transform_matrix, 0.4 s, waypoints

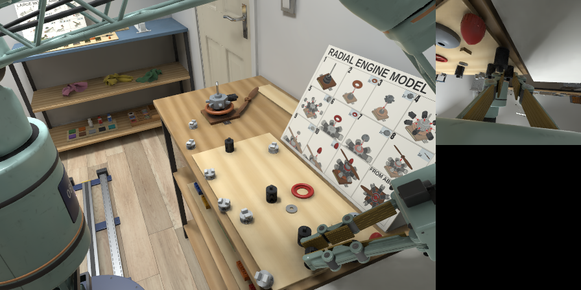R 572 -418 847, -76 40 -51, -47 -88 0, 25. Camera 292 -753 1353, 26 80 -53, 93 -36 -9
matrix: 0.451 -0.468 -0.760 0.572 -0.241 -0.884 0.401 -0.418 -0.859 0.002 -0.511 0.847; gripper: 0.025

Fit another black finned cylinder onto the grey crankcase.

matrix: 0.531 -0.324 -0.783 0.575 -0.235 -0.944 0.231 -0.375 -0.814 0.061 -0.577 0.900; gripper: 0.024
